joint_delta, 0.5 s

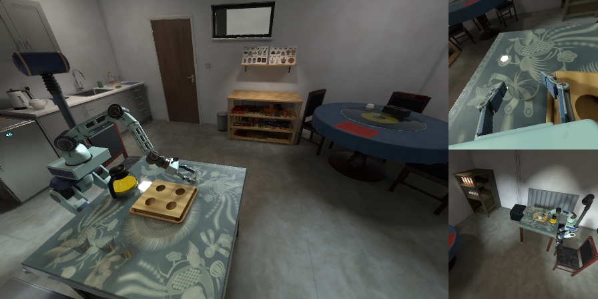R joints -32 62 -38 92 -47 -38 -118, 768 131 825, 73 29 -62, 37 -93 0, 90. Torso joints 310. Base. Camera 1188 -682 1579, -20 83 -52, 97 23 -1

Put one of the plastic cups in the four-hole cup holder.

R500500500500500500500473
